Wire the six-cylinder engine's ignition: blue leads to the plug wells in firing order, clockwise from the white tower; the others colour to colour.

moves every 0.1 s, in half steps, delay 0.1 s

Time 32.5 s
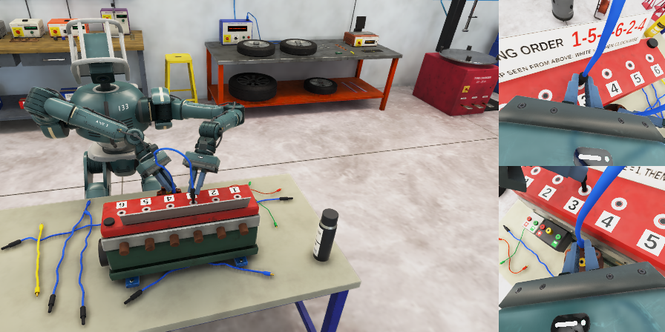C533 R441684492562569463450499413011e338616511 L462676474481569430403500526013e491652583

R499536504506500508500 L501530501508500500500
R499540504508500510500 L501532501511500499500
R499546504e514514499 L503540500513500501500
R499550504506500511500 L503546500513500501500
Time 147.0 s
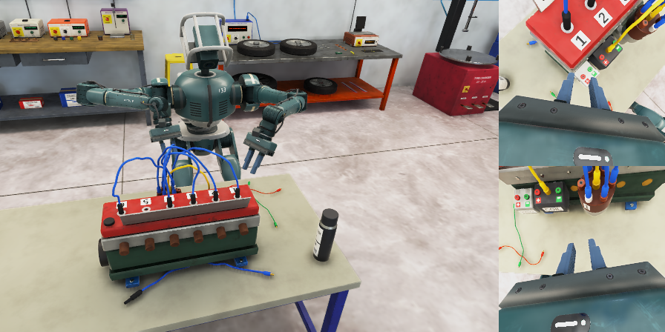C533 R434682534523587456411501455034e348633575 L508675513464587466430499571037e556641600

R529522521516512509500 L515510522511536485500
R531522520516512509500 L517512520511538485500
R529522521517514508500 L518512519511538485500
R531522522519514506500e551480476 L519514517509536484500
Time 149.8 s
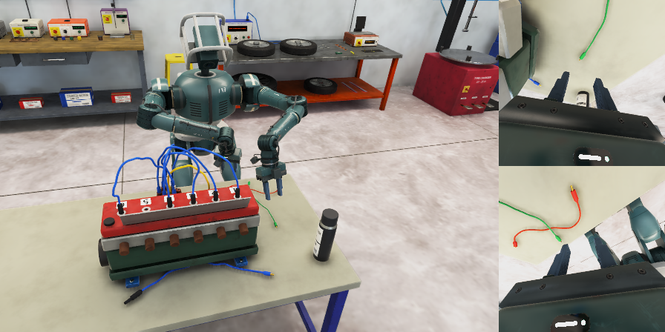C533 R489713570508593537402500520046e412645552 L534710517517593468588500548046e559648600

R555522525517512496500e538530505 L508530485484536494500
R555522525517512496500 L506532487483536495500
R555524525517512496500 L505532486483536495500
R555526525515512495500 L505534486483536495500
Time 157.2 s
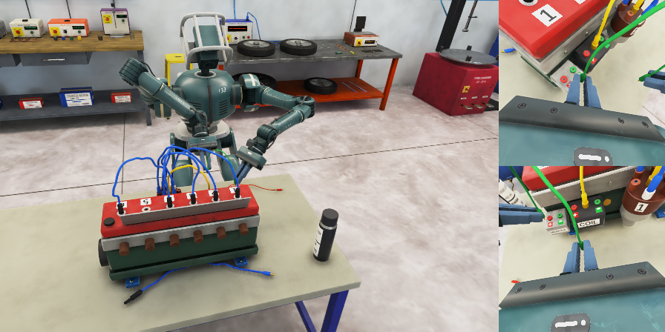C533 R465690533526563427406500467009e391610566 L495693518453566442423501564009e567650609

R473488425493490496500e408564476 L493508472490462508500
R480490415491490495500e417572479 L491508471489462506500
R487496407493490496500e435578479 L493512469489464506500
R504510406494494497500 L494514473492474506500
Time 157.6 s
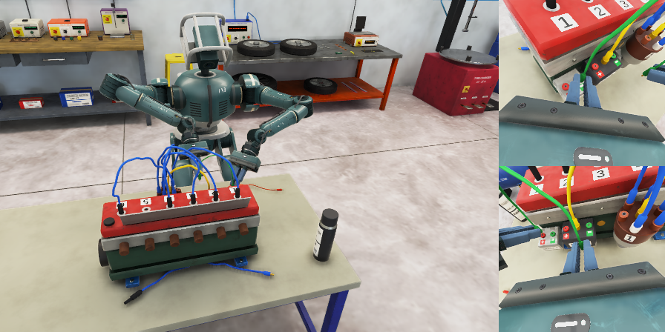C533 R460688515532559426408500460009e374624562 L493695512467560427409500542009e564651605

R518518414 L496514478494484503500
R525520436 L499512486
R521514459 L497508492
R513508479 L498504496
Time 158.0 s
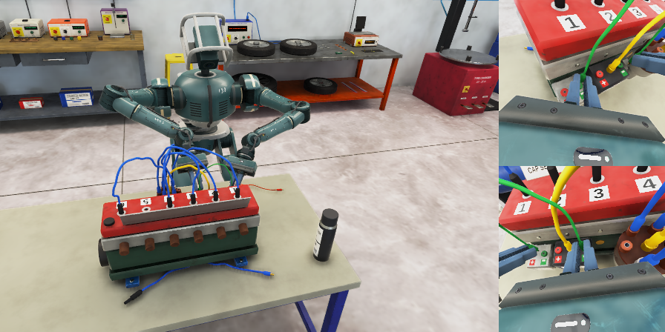C533 R463692501533557425409500459009e378630558 L493698509471557423406500535009e562655603

hold
R503502500500498500500
hold
hold
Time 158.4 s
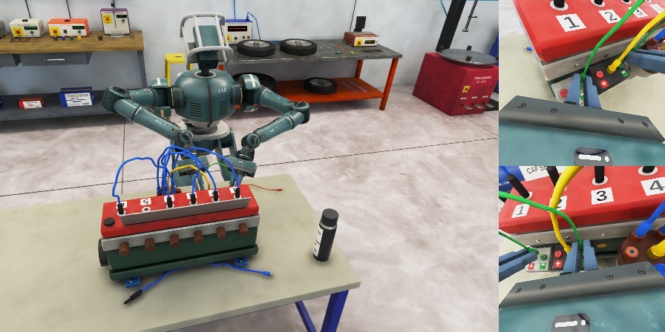C533 R464693500534557425409500459009e378631558 L493698509471557423407500536009e562655602

hold
R499504501498500496500 L501506501500500503500
R497508503497500492500 L502512504
R497510503497500492500 L502516504500500503500
R499510501497500494500 L500514503
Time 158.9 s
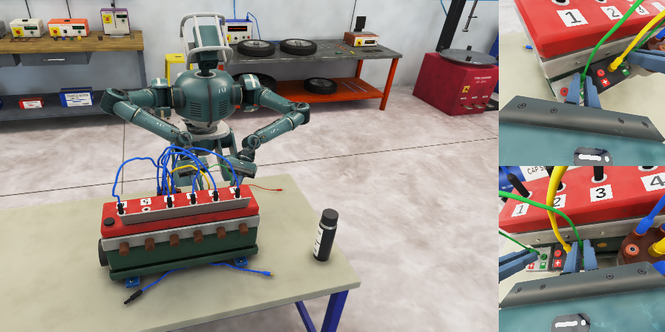C533 R463694500536555424409503459009e377633557 L493700509470557423407499536009e562656603

R499510499 L500512500
R500510500e504500498 L500510500
R500510500 L500510500
R500510500 L500512500
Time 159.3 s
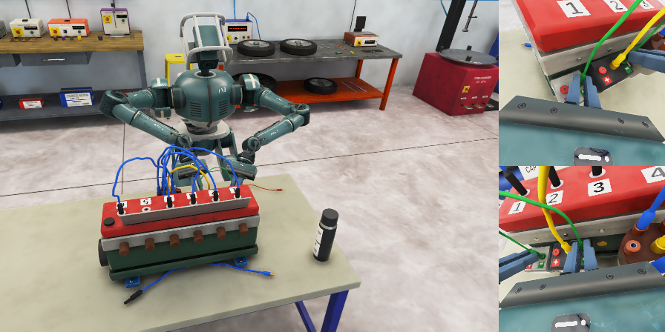C533 R463696500537553424409503459009e377634557 L493702510470557423407498535009e562658603

R500514500503500500500 L500512500501500501500
R499518499504500501500 L500516500
L500516500504500498500
hold
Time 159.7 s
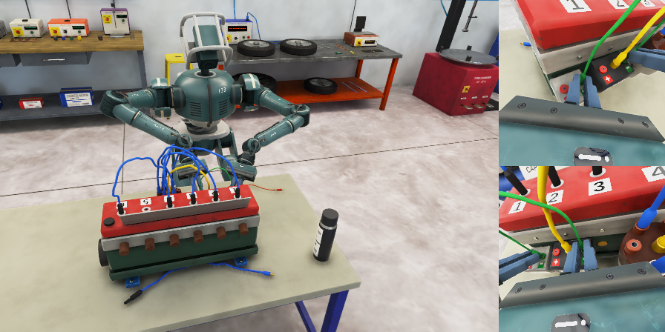C533 R463696500537553424409503458009e376635557 L493703510470556423407498536009e562659603

hold
R499508499
R498498496503500503500
R498496496501500501500
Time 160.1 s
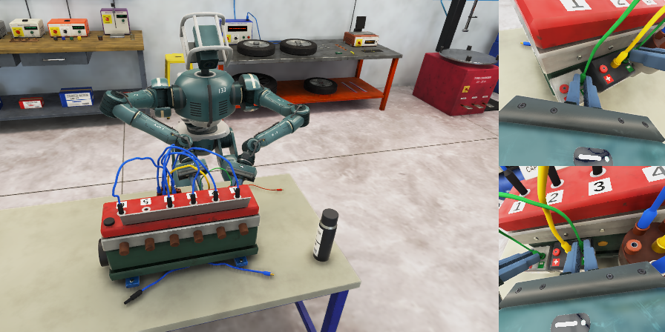C533 R463696500537554424409503458009e376634557 L493703509470557423407498536009e562659603

hold
R501500499
R501504499 L501510501
R501508499
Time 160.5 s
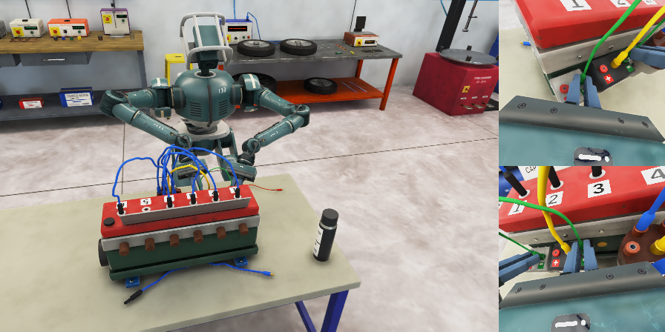C533 R463696500537554424409503458009e376634557 L493703509470557423407498536009e562659603

R499510499
R500512500501500501500
R500516500
R500518500
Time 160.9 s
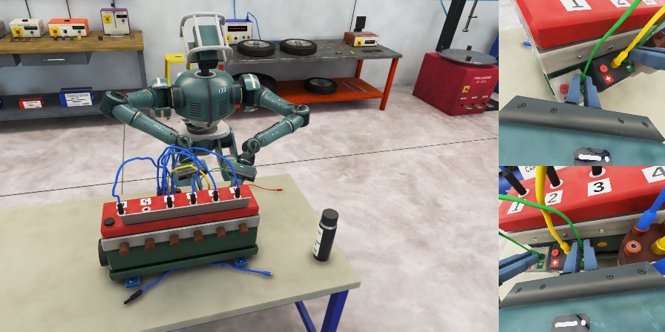C533 R463696500536553424409503459009e377635557 L493703509470557423407498536009e562659603

R499516499504500501500
hold
hold
R500516500504500501500 L503518500506498500500
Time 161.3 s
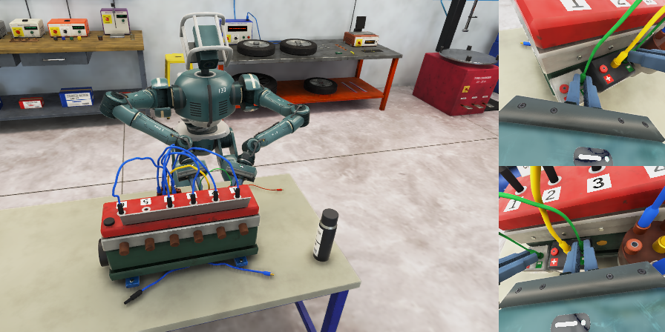C533 R463697500536554424409503458009e377636557 L493703509470557423407498536009e562659603

R500522500506500503500 L503524500507498498500
R500528500 L503530500510498498500
R500530500507500504500 L504534501
R499534499e511502497 L504536501510500498500
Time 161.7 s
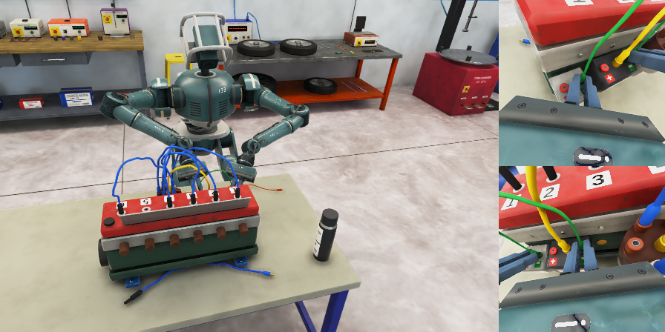C533 R463698500536555425409503459009e377636556 L493704509470558424406498535009e562659602

R499540499510500504500 L504542501
R499542499
L504544501
hold
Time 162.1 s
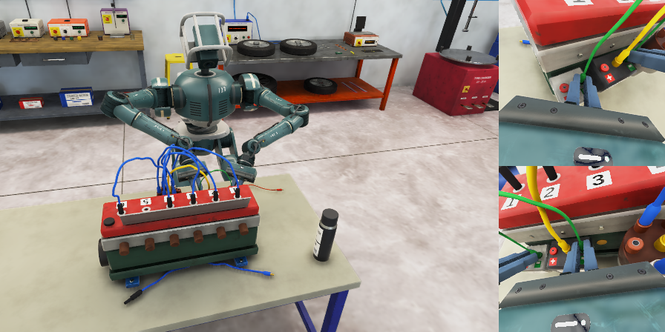C533 R463698500536554424409503459009e378636556 L493704509470557424407498536009e562660602

hold
R499532499509500502500 L504534501510498498500
R500524500506500503500 L503526500507498498500
R500516500504500501500 L501516501504500498500
R501508499503500500500 L501508501503500500500
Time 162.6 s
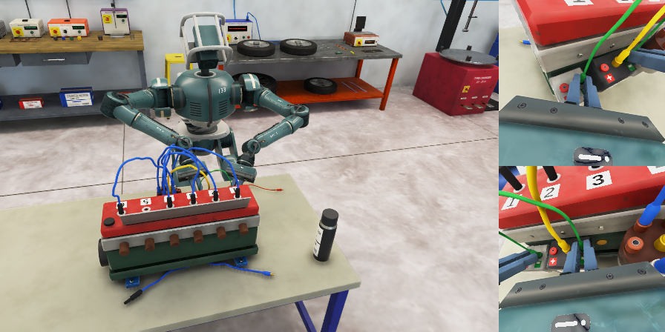C533 R463698500536554424409503459009e377636556 L493704510470557423407498535009e562660603

R501504499500500500500 L501504501500500500500
R501498499 L500500500
R501496499499500499500 L500496500500500500500
R501494499 L500494500
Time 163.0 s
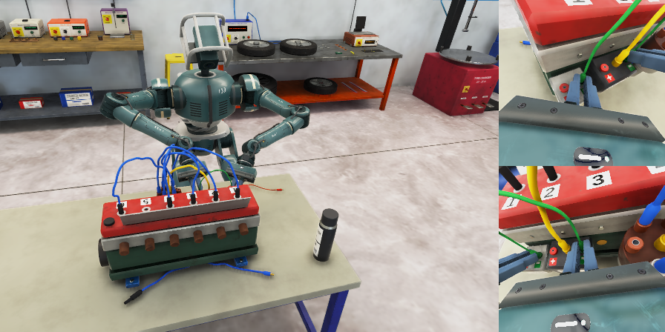C533 R463698500536554424409503459009e377636556 L493704510470557423407498536009e562660603

L500494500499500501500
hold
hold
R500498500500500500500 L500498500500500500500
hold
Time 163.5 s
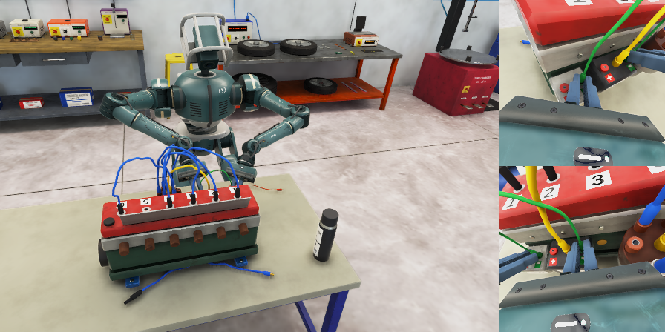C533 R463698500536554424409503459009e377636557 L493704509470557424407498535009e562660603

hold
hold
R500500500499500499511 L500500500497500500511
hold
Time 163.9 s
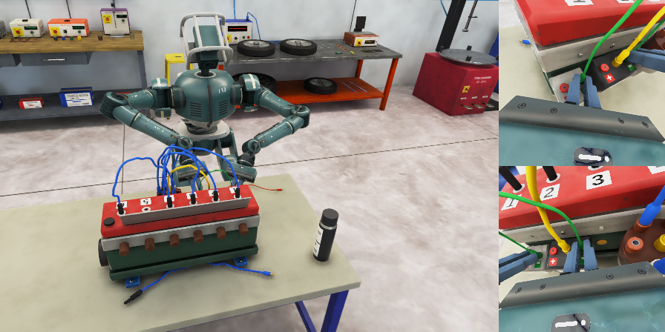C533 R463698500536554424409503459015e377636557 L493704509470557423407498536013e562660603

L500502503500500500500
hold
R499502501
hold
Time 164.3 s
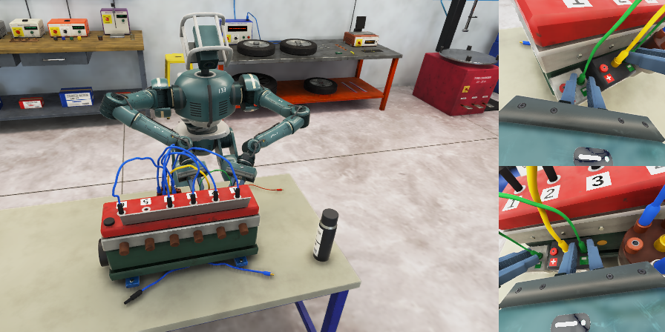C533 R463698500537554424409503459020e376636556 L493704510470557423407498536020e562660603

hold
L500502500
hold
R500500503
R494488516 L503492508
R485474535497500500500 L508484524497500500500
R475458561 L513474539
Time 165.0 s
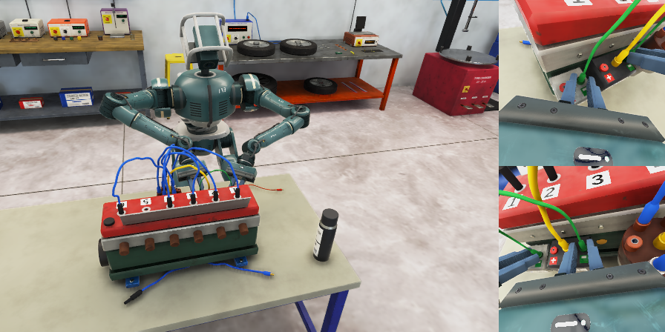C533 R462696502537554424409503459020e374635558 L493703511470557423407498536020e564660605

R467452581500498500500e451466531 L520474550500500500500
R472460588506488503500e448462537 L523476555507504498500
R482474583513478506500 L526486558512508495500
R494492567518470510500 L527498551517512493500
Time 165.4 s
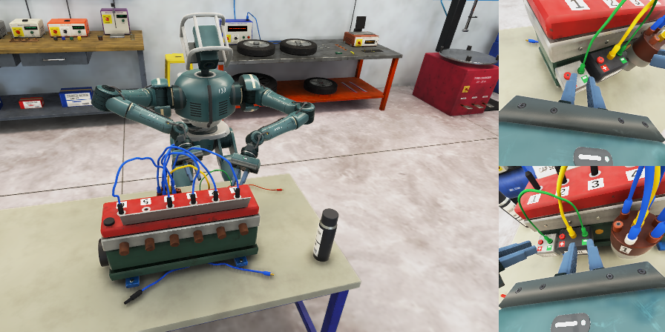C533 R457688518540555427411503454020e364629565 L497698521469558425407498537020e571655613

R505502551519468512500e467498519 L525508541518514492500
R512512538518466513500 L522512533519514490500
R514516529515466513500e493498505 L520514529519514490500
R514516523515466513500e499500501 L520514526518514492500
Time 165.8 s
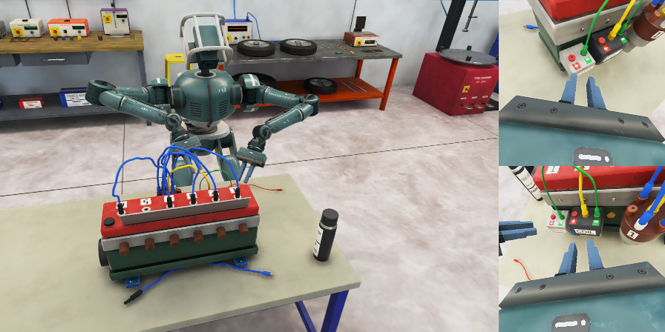C533 R458689528550567445424503435020e360628568 L502700530466569436411498545020e574650617

R514518523515466516526e506498497 L521514524517514491526
R514520521514466518500e514492494 L521516524518514489500
R514520521512464516500e521490492 L520514523518514489500
R514522521511464518500 L520516523518514489500
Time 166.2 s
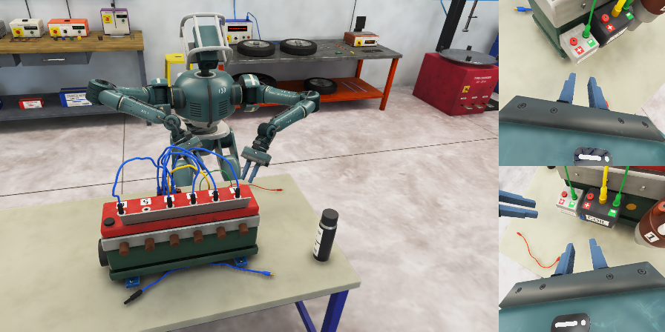C533 R461692533553577465441503419038e362627566 L507702535465578449416498554033e575648619

R512520519511466518500 L520516523516514488500
R511518521510466519500 L520514523516514488500
R511518521507466519500 L521514522516514488500
R511520521505464521500 L521514522516514488500e496488496
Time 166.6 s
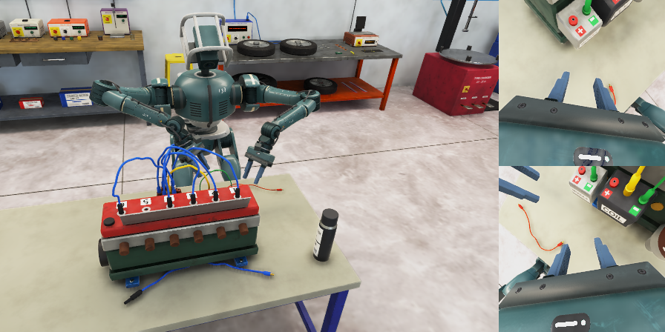C533 R463696537548586484463503407046e368628563 L511705539467586462422498562046e575647619

R510518519505466521500 L520514523515514486500
R508518518504466520500 L521512522515512486500
R508518518501466520500 L521514522515514486500
R508518518501466520500e545498486 L521514522513514485500
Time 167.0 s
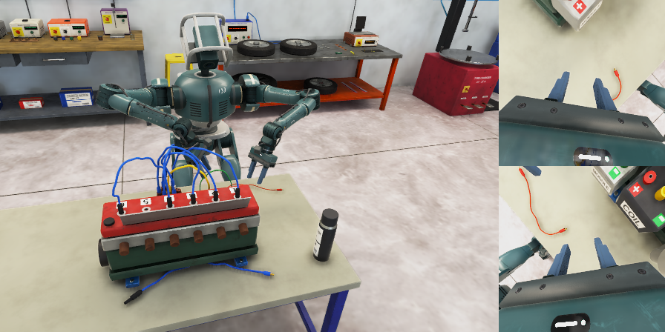C533 R465700541538593497486503401046e376630559 L515708544473593474428498569046e574645618

R507516517500466521500 L521512522513514485500
R507516517498466520500 L521512522513514485500
R507518517498466520500 L519512520515514484500
R507518517495466520500 L521512519513514482500
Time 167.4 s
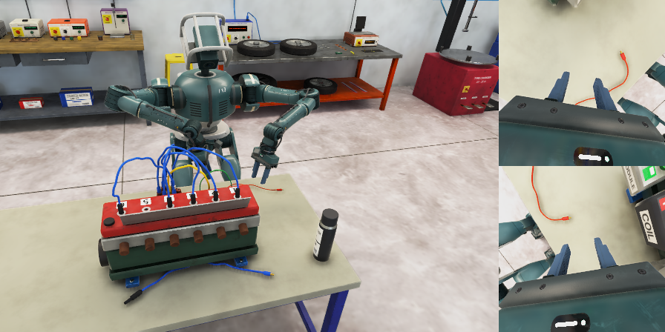C533 R467704545523597505510502401046e385629557 L519711549481597486435498576046e572644616

R506516514495466520500 L522512520512514484500
R506516514494466519500e551494497 L522512520512514484500
R508516512493466520500 L522512520512514484500
R508514512491466519500 L519510520510514482500
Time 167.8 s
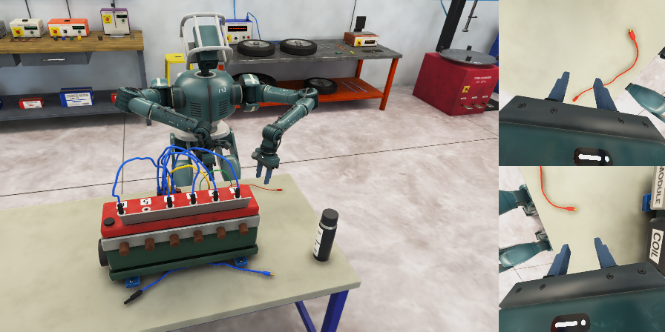C533 R469707548508600505534502406046e395628556 L524713553491600496443498582046e571643614

R509514514490466518500 L522510520510514482500
R508516512488466516500 L521510519510514482500
R508516512488466516500 L521510519510514482500
R509516511487466515500 L521510519509514481500
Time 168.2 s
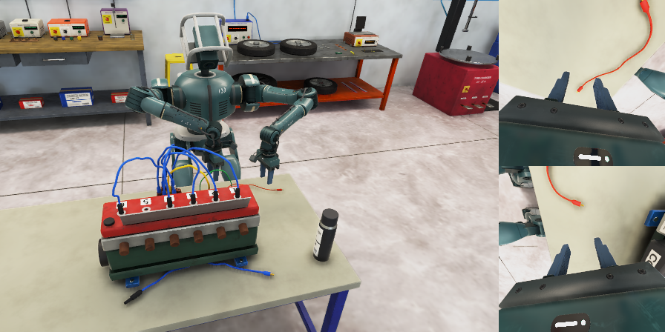C533 R470710550494600498556502417046e405628556 L528715557504600504452499587046e570643613

R512516511487466515500e550490510 L522510520509514481500e490488491
R512514511485468514500 L521508519509514481500
R513514509484468512500 L521508519507514480500
R513514509484466512500 L521508519507514480500
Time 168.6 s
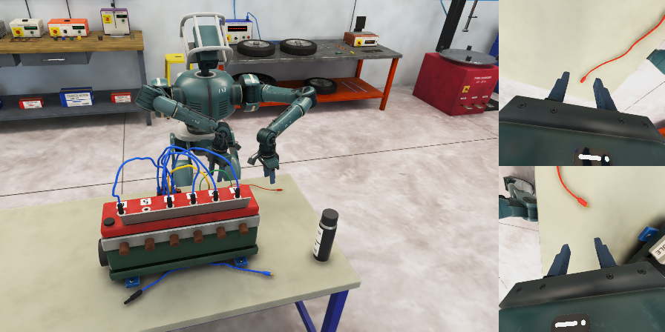C533 R473713553486598486574501433046e414627558 L533717561518598509461499592046e568641611

R515514508484466512500 L521508519507514480500
R516514509482466511500 L521508519506514481500
R516514509481466510500 L521508519506514481500
R519514509481466507500e539490519 L519508517505514480500
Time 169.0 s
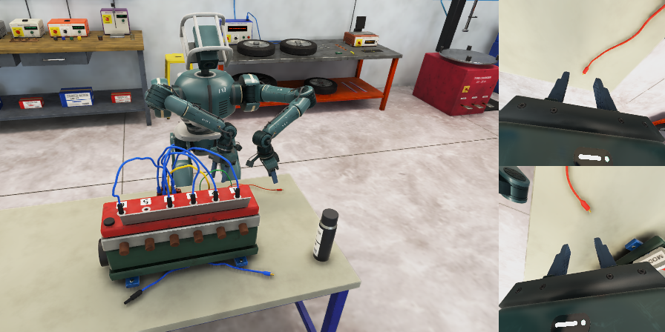C533 R476717554483594470588501453046e423626560 L537719565533594511470500595046e567640610

R517514508482466505500 L519508517505514480500
R519516509482466505500 L519510517505514480500
R519518509480466504500 L521512516505514480500
R519520509482468502500 L519514515505514480500
